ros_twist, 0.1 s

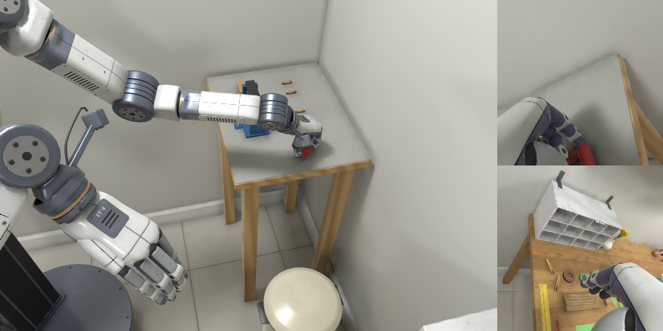R 519 -47 339, 0 0 -100, 100 0 0, 96, tips 15 -12 123, 21 106 124, 4 106 125, -13 107 122, -28 104 102. L 607 547 16, 3 5 -100, -54 -84 -6, 17, tips 15 -24 124, 16 -67 125, 6 -44 72, -10 -40 64, -21 -39 57. Camera 765 -264 886, -25 61 -76, 92 38 1

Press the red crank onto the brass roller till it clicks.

right_twist: {linear: {x: 0.000, y: 0.000, z: 0.000}, angular: {x: 0.00, y: 0.00, z: 0.00}}
right_gripper: {position: 0.096}
right_thumb: {thumb_x: 0.000, thumb_y: 0.000, thumb_z: 0.000}
right_index: {index_x: 0.000, index_y: 0.000, index_z: 0.000}
right_middle: {middle_x: 0.000, middle_y: 0.000, middle_z: 0.000}
right_ring: {ring_x: 0.000, ring_y: 0.000, ring_z: 0.000}
right_little: {little_x: 0.000, little_y: 0.000, little_z: 0.000}
left_twist: {linear: {x: -0.016, y: -0.005, z: 0.086}, angular: {x: 0.00, y: 0.00, z: 0.26}}
left_gripper: {position: 0.002}
left_thumb: {thumb_x: -0.008, thumb_y: -0.006, thumb_z: -0.009}
left_index: {index_x: -0.002, index_y: 0.012, index_z: -0.006}
left_middle: {middle_x: 0.000, middle_y: 0.000, middle_z: -0.010}
left_ring: {ring_x: 0.000, ring_y: 0.000, ring_z: 0.000}
left_little: {little_x: 0.000, little_y: 0.000, little_z: 0.000}
